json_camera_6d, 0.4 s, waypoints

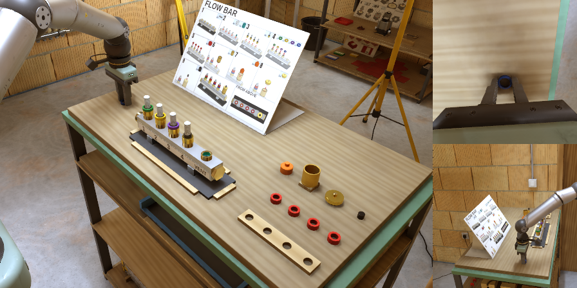R -289 -141 1243, -2 80 59, -68 -45 58, 28. Base. Camera 668, 2 -80 -59
{"arm": {"position": [-0.289, -0.141, 1.243], "rotation": [-0.734, 0.393, -0.554, -0.679, -0.447, 0.582], "gripper": 0.028}, "base": [0.000, 0.000, 0.000]}

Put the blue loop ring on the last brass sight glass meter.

{"arm": {"position": [-0.285, -0.159, 1.224], "rotation": [-0.733, 0.392, -0.556, -0.680, -0.446, 0.582], "gripper": 0.000}, "base": [0.000, 0.000, 0.000]}
